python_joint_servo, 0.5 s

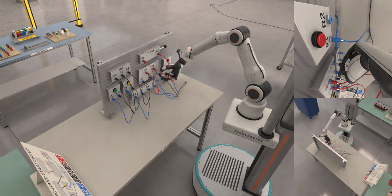R joints 19 31 100 47 55 59, 757 -22 183, 70 70 -15, -14 -7 -99, 0, tips 25 52 155, 26 79 157, 9 64 89, -14 61 80, -31 60 72. Torso joints 531. Base. Camera 130 1257 1093, 39 -68 -63, -86 -51 1
arm.servo_j([0.329, 0.548, 1.748, 0.819, 0.957, 1.038])
arm.gripper.move(0.000)
arm.move_thumb(0.025, 0.052, 0.155)
arm.move_index(0.026, 0.079, 0.157)
arm.move_middle(0.009, 0.064, 0.089)
arm.move_ring(-0.014, 0.061, 0.080)
arm.move_little(-0.031, 0.060, 0.072)
torso.move(0.531)
base.move(0.000, 0.000, 0.000)

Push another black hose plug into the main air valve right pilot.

arm.servo_j([0.326, 0.570, 1.709, 0.805, 0.964, 1.056])
arm.move_thumb(0.025, 0.057, 0.153)
arm.move_index(0.026, 0.074, 0.154)
arm.move_ring(-0.014, 0.061, 0.079)
arm.move_little(-0.030, 0.059, 0.073)
